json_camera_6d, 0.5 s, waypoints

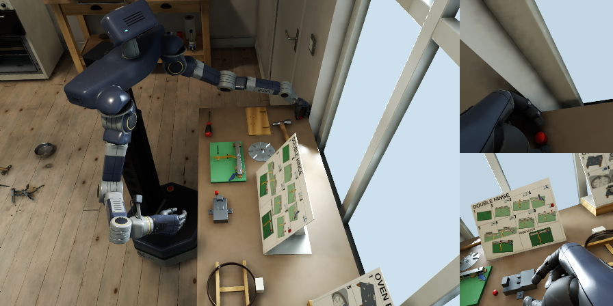R -189 217 1209, 24 -19 95, 96 22 -20, 9, tips 15 30 124, 15 64 125, 6 43 74, -10 41 66, -21 40 59. L 398 -204 1834, 5 74 68, -88 36 -32, 26, tips 15 -26 125, 23 -67 125, 7 -68 125, -10 -40 66, -21 -39 60. Base. Camera 2077, 0 -68 -74
{"right": {"position": [-0.189, 0.217, 1.209], "rotation": [0.168, -0.958, -0.233, 0.956, 0.217, -0.200], "gripper": 0.009, "thumb": [0.015, 0.030, 0.124], "index": [0.015, 0.064, 0.125], "middle": [0.006, 0.043, 0.074], "ring": [-0.010, 0.041, 0.066], "little": [-0.021, 0.040, 0.059]}, "left": {"position": [0.398, -0.204, 1.834], "rotation": [0.475, 0.576, -0.665, -0.878, 0.356, -0.319], "gripper": 0.026, "thumb": [0.015, -0.026, 0.125], "index": [0.023, -0.067, 0.125], "middle": [0.007, -0.068, 0.125], "ring": [-0.010, -0.040, 0.066], "little": [-0.021, -0.039, 0.060]}, "base": [0.000, 0.000, 0.000]}

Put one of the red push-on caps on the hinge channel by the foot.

{"right": {"position": [-0.189, 0.217, 1.209], "rotation": [0.168, -0.958, -0.233, 0.956, 0.217, -0.200], "gripper": 0.008, "thumb": [0.015, 0.029, 0.124], "index": [0.015, 0.064, 0.125], "middle": [0.006, 0.044, 0.075], "ring": [-0.010, 0.041, 0.066], "little": [-0.022, 0.040, 0.059]}, "left": {"position": [0.398, -0.203, 1.835], "rotation": [0.476, 0.576, -0.665, -0.878, 0.354, -0.322], "gripper": 0.007, "thumb": [0.015, -0.037, 0.125], "index": [0.023, -0.057, 0.125], "middle": [0.007, -0.059, 0.125], "ring": [-0.010, -0.040, 0.066], "little": [-0.022, -0.039, 0.060]}, "base": [0.000, 0.000, -0.001]}
